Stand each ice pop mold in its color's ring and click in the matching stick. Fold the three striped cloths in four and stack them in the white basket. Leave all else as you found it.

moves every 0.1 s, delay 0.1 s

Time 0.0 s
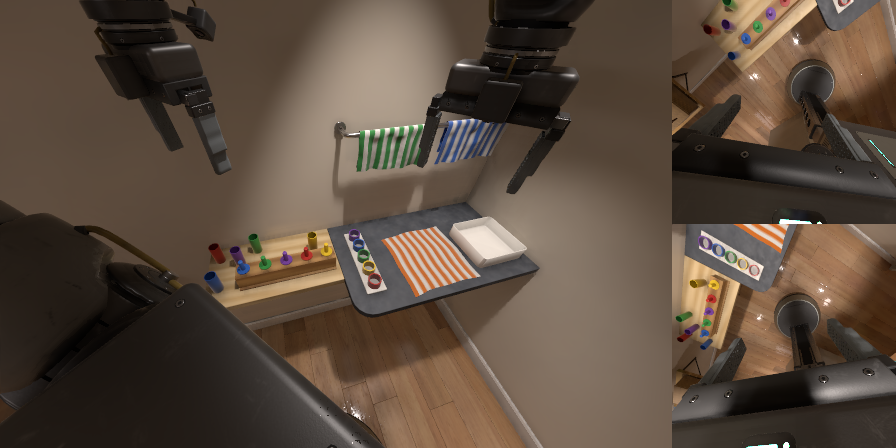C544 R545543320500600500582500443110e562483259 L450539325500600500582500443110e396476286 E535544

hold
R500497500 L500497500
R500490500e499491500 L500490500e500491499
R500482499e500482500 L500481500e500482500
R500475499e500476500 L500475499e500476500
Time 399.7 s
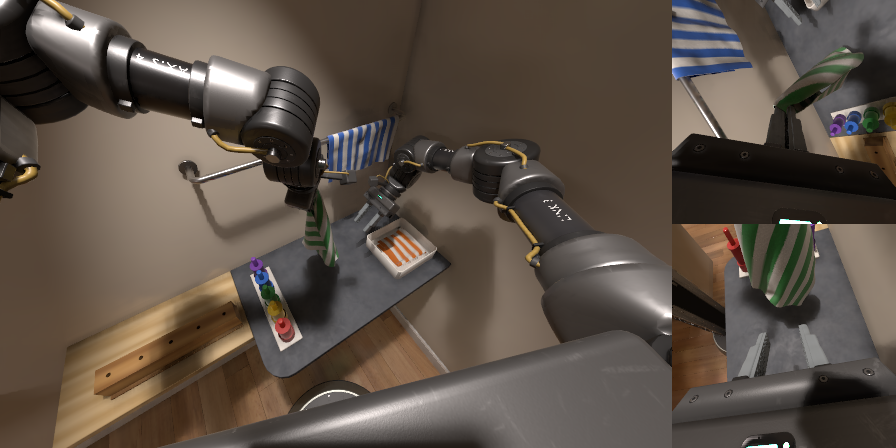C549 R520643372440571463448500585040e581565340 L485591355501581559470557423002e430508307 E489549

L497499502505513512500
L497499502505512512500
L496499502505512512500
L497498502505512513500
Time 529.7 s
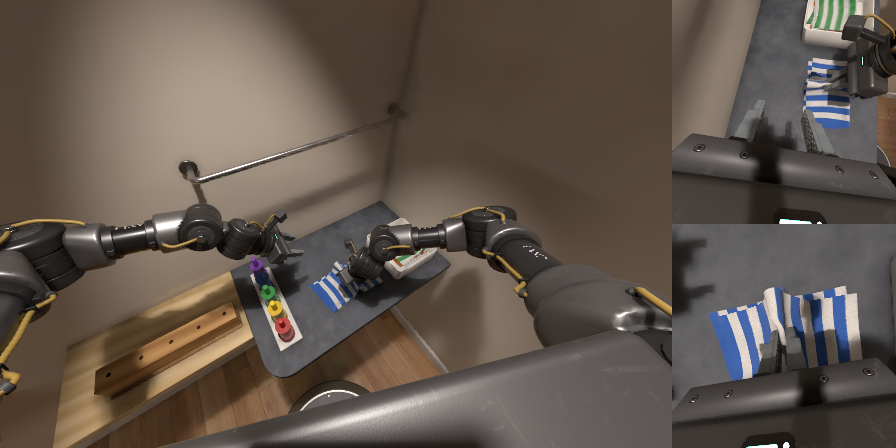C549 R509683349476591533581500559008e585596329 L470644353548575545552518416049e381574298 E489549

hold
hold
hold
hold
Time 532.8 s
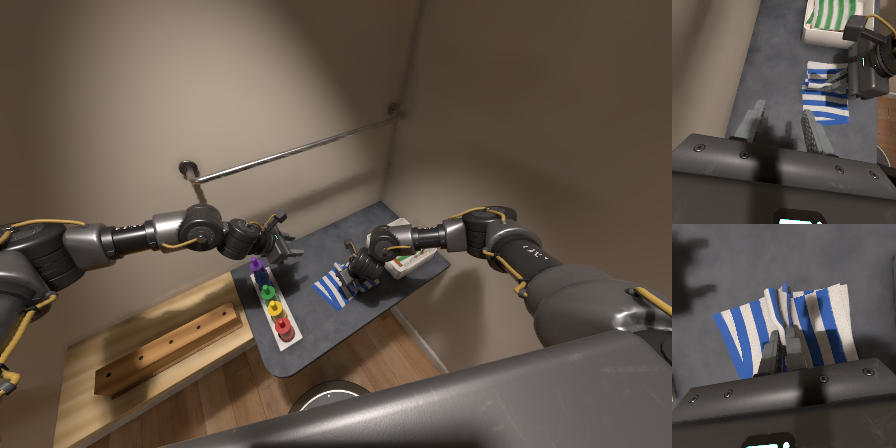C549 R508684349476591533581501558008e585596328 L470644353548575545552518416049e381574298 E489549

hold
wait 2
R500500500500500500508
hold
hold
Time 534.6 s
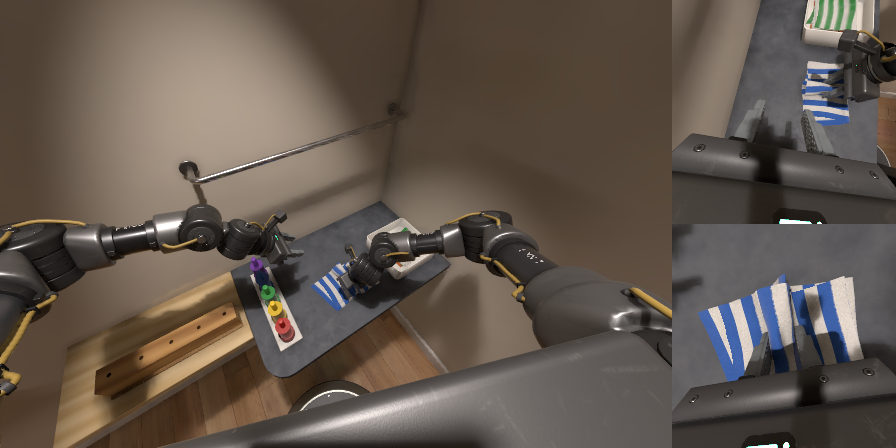C549 R509690348477591533581499558028e584599327 L470644353548575545552518416049e381574298 E489549

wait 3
R500501500
R500502500
R500503500
R500503499
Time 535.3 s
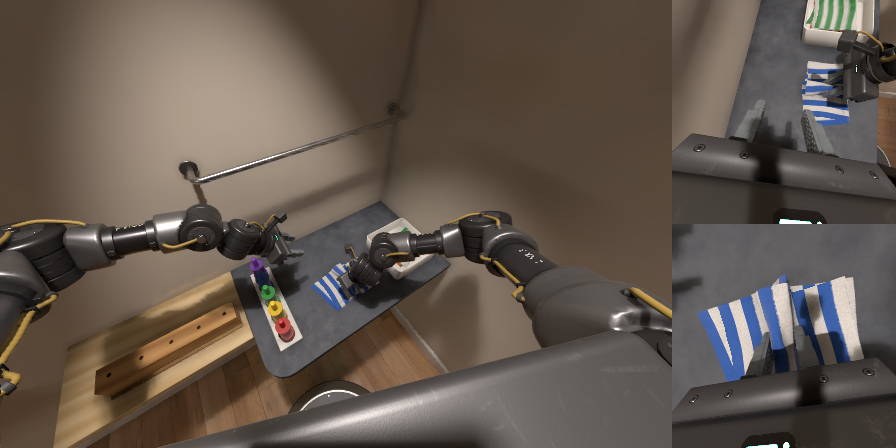C549 R509690349477591533581499558028e584599327 L470644353548575545552518416049e381574298 E489549

hold
R500502499
R500502500
R500503500
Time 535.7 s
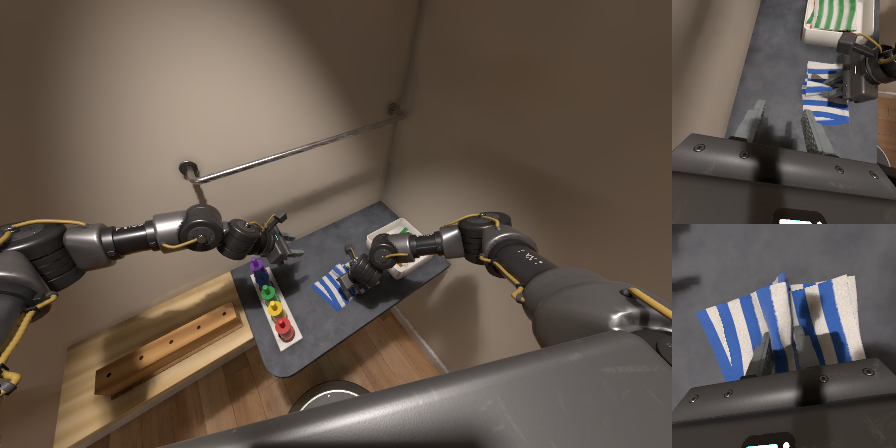C549 R509691348477591533581499558028e584600327 L470644353548575545552518416049e381574298 E489549

hold
hold
hold
R500501500500500500506
hold
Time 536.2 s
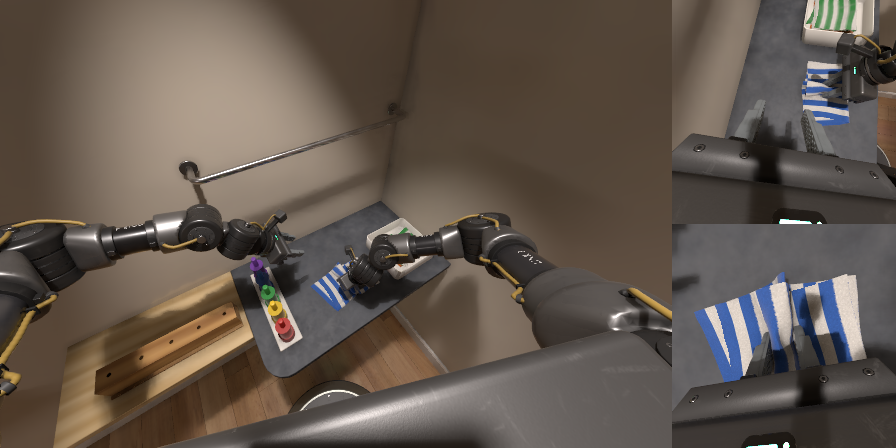C549 R509692348477591533581499558028e584600327 L470644354548575545552518416049e381574298 E489549

hold
hold
R500501500500500500506
hold
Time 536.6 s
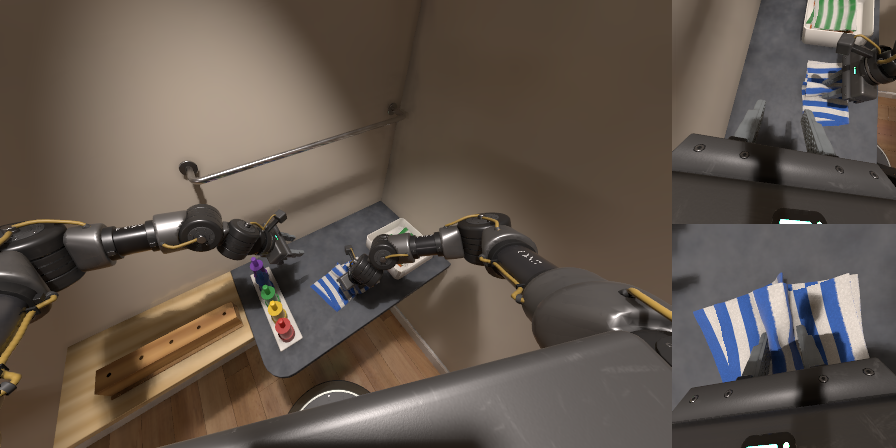C549 R509692349477591533581499558040e584600327 L470644354548575545552518416049e381574298 E489549

R500501500500500500506
hold
R500501500500500500506
hold
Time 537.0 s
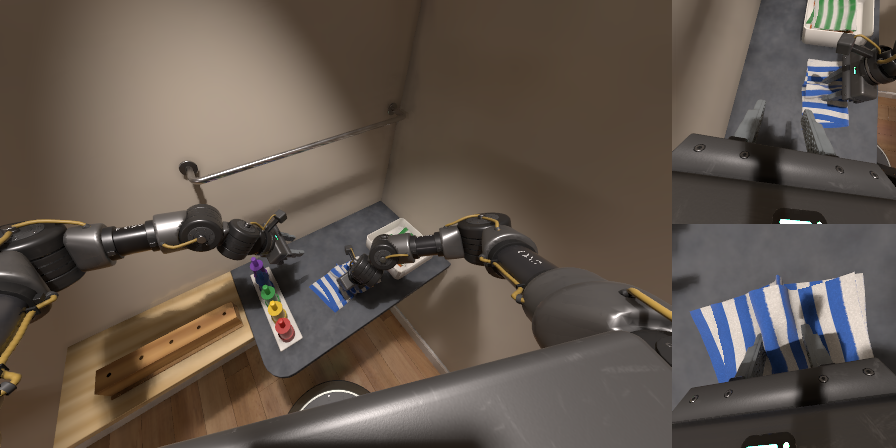C549 R509692349477591533581499558051e584600327 L470644354548575545552518416049e381574298 E489549

R500501500500500500506
hold
R501501500500500500507
hold
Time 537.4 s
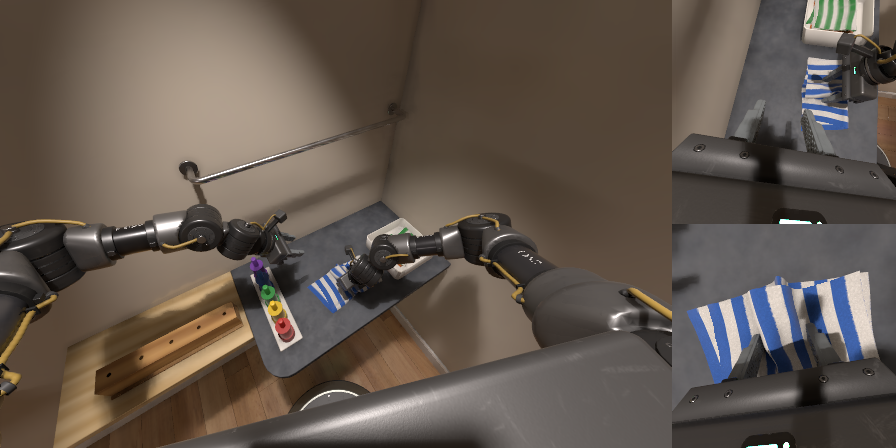C549 R509692349476591533581500558064e584600327 L470644354548575545552518416049e381574298 E489549

R500501500500500500506
hold
R500502500500500500506
hold
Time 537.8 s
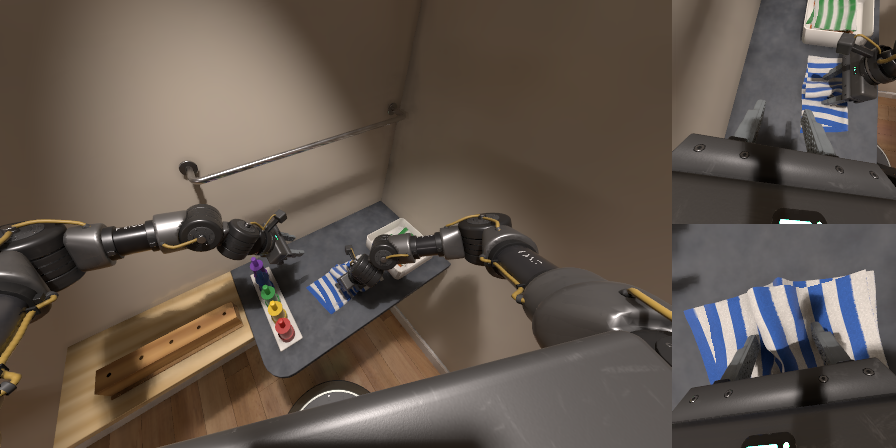C549 R509692349476591533581500558076e584600327 L470644354548575545552518416049e381574298 E489549

R501501500500500499506
hold
R500502500500500500506
hold
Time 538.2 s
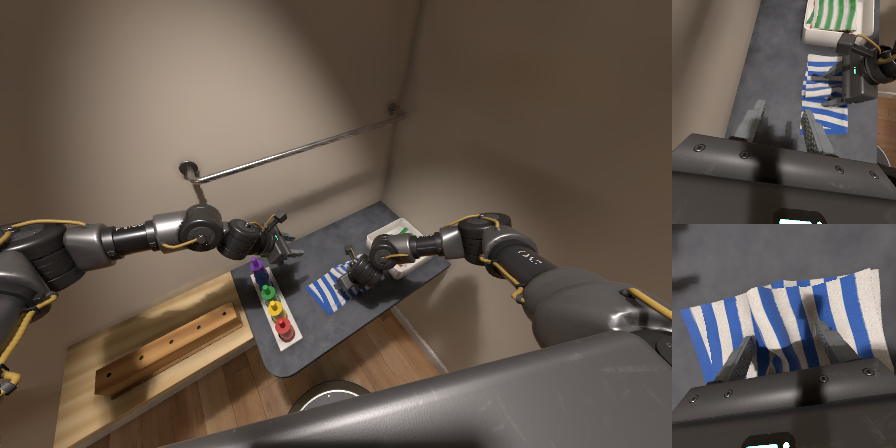C549 R509692349476591533581499558088e584600327 L470644354548575545552518416049e381574298 E489549

R501502499500500500506
hold
hold
hold
R500502499499500499504
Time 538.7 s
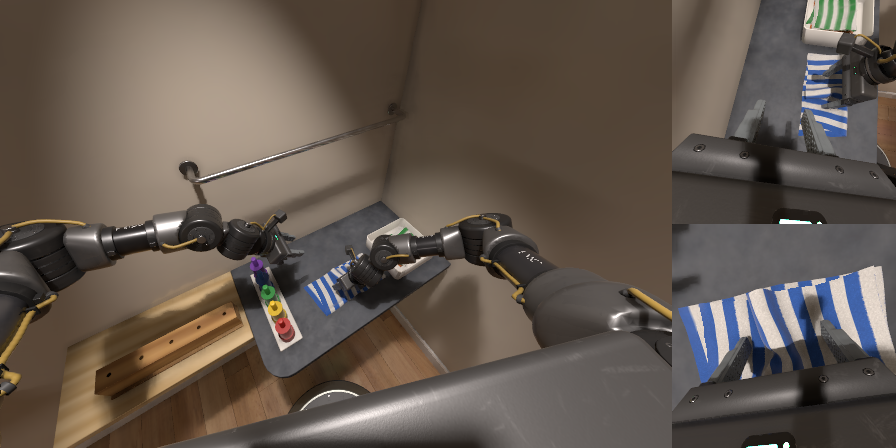C549 R509692349476591534581500558094e584600326 L470644354548575545552518416049e381574298 E489549

R499502499499500499508
R498502499
R498502499500500500504
R497502498
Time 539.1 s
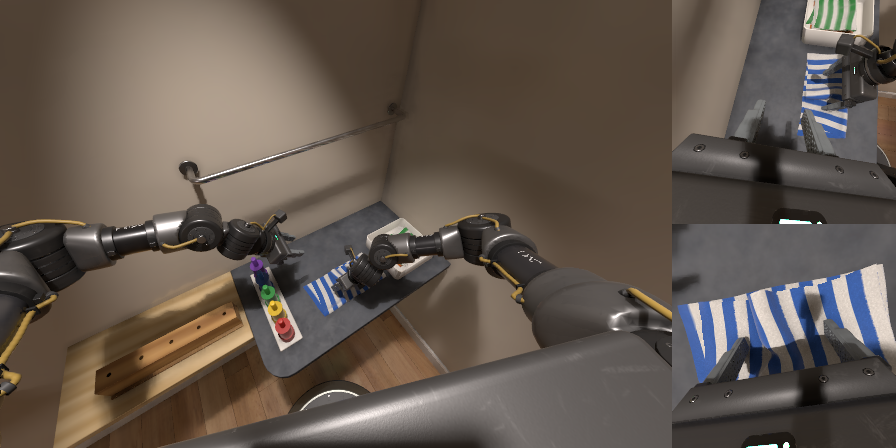C549 R509692348476591533581500558102e584600327 L470644354548575545552518416049e381574298 E489549

R497502498500500500505
R497502498
R498502498
hold
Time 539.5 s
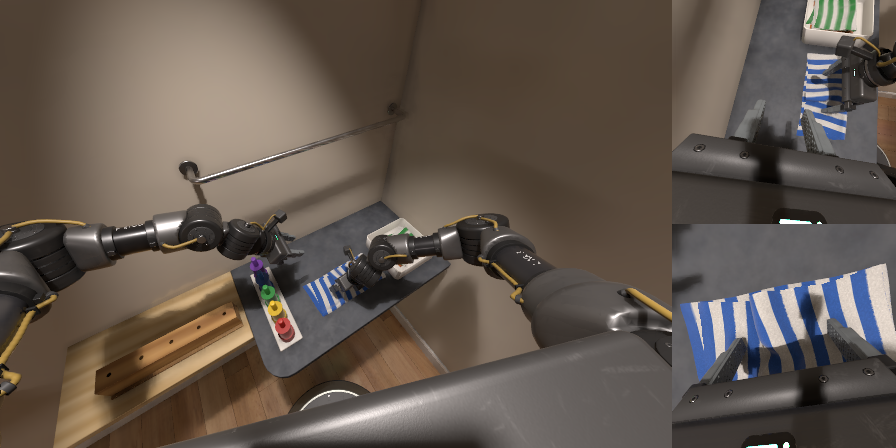C549 R508692348476591533581500558110e583601327 L470644354548575545552518416049e381574298 E489549

hold
hold
R499497500
R499493501500499499497
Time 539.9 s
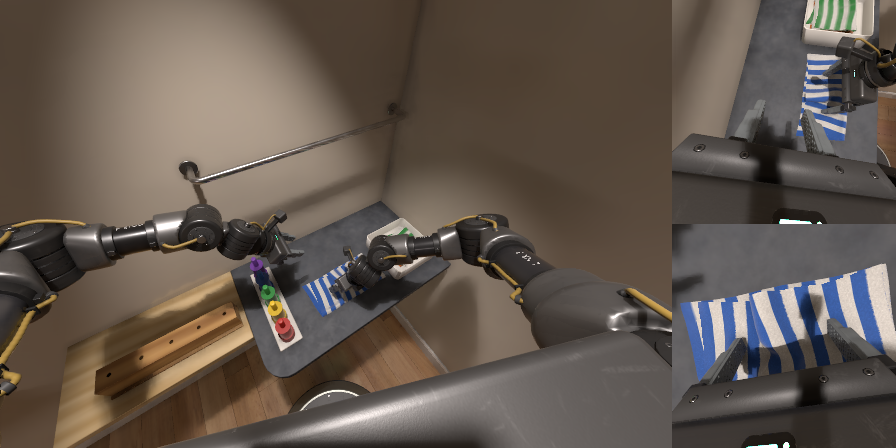C549 R507692348476591533581500558110e583601327 L470644354548575545552518416049e381574298 E489549

R497488503
R495487505500500500478
R492489508500501500500
R489493511500502500473
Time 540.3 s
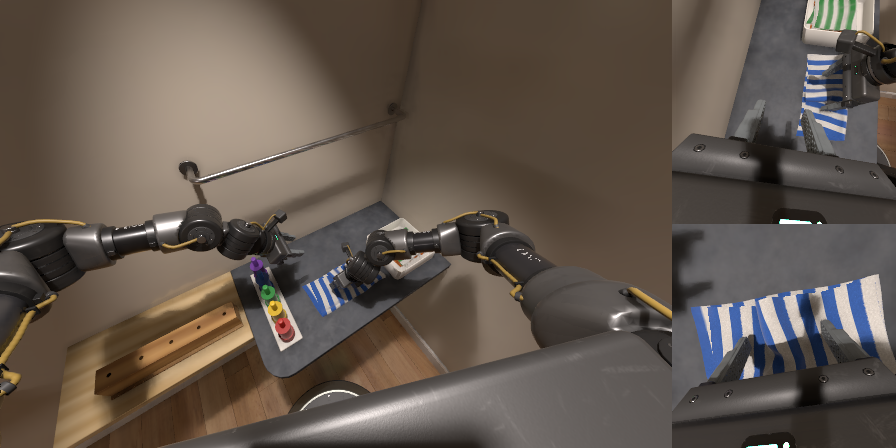C549 R506687349476591533581500559088e582599328 L470644353548575545552518416049e381574298 E489549

R487497512500502500500
R486500512500502500488
R489504510500502500500e485500503
R492508507
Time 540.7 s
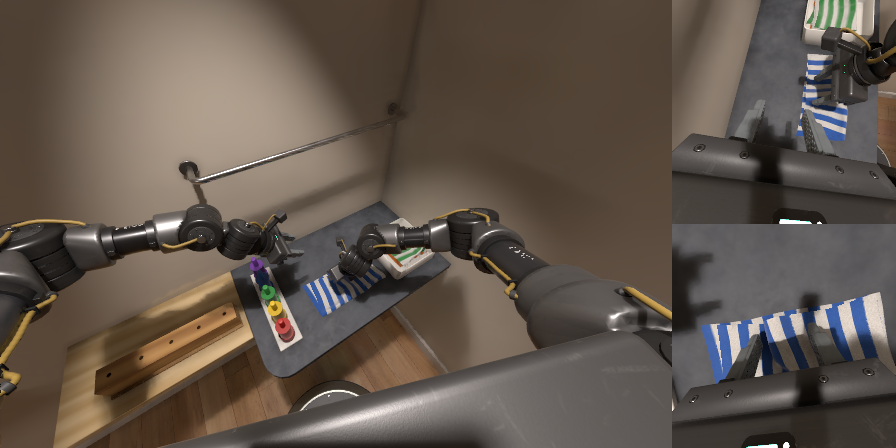C549 R501687354477591534583500556062e577599329 L470644353548575545552518416049e381574298 E489549

R497510504
R499509502
R500506500
hold
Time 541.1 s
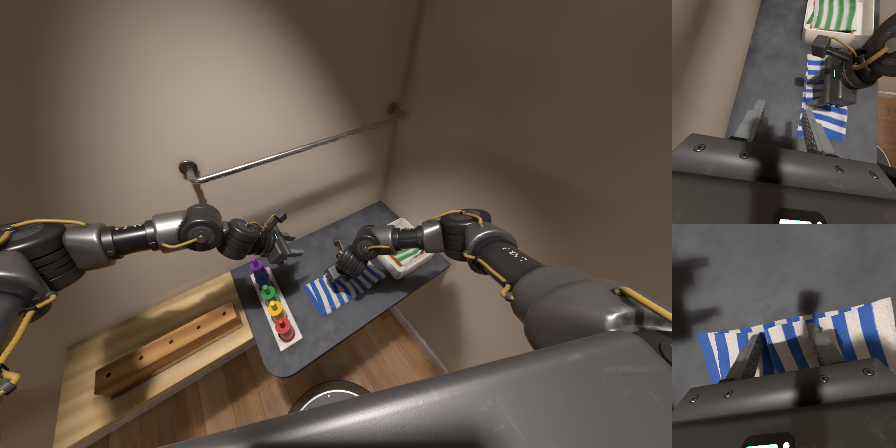C549 R499690355478591534583500556062e573599329 L470644353548575545552518416049e381574298 E489549

hold
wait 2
R500501500
R500502500
R500503500
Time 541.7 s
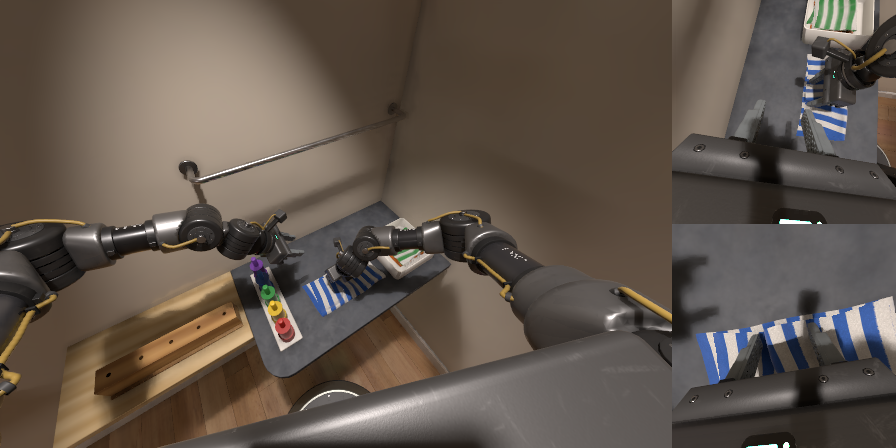C549 R500690355478591534583500556062e573600329 L470644353548575545552518416049e381574298 E489549

R500502500
R500503500
R500503500
R500503500
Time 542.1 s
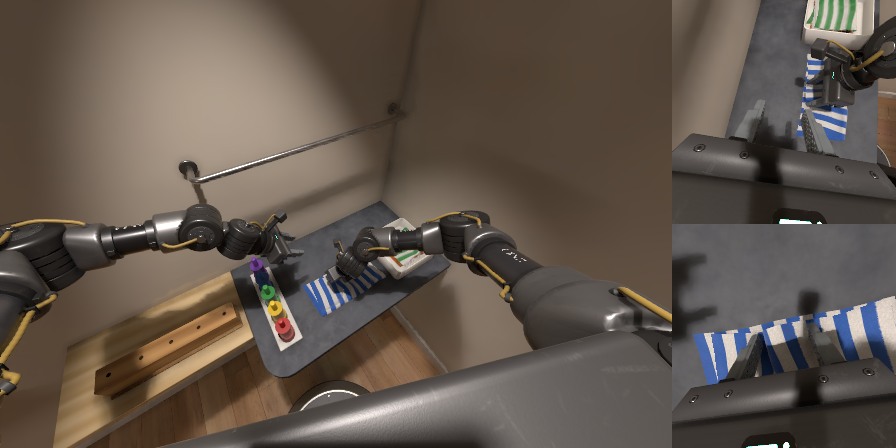C549 R500692355478591534583500556062e573600329 L470644353548575545552518416049e381574298 E489549

hold
hold
R499503499500500500504
R498503498500500500509
R498503498
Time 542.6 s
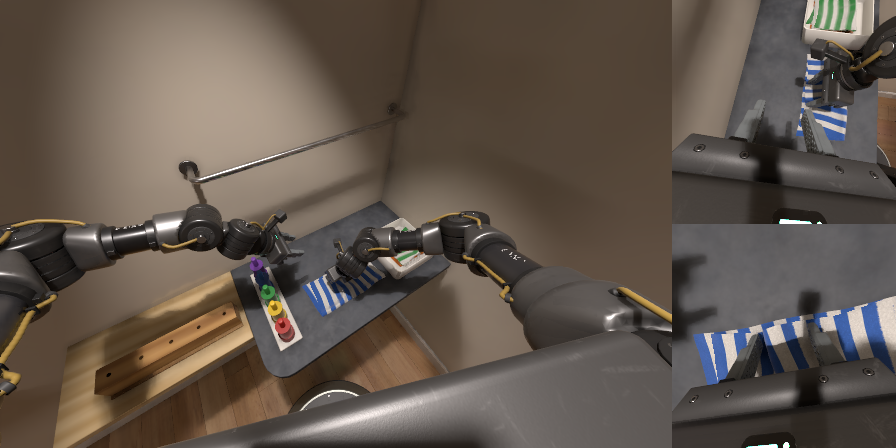C549 R499692355477591534583500556062e573601329 L470644354548575545552518416049e381574298 E489549

R498503498500500499513
R498503498
R497503497500500499517
hold
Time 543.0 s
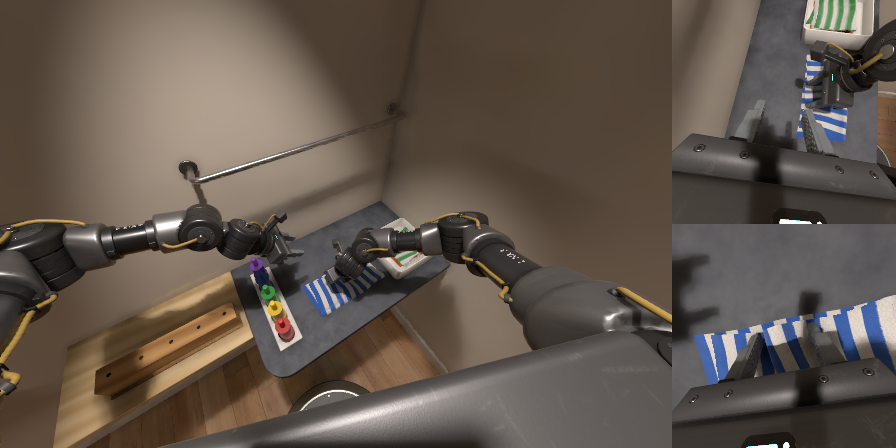C549 R498692355477591534583500556070e572601329 L470644354548575545552518416049e381574298 E489549

R498503497500500500505
R498503497
R498503497500500499505
R497503497
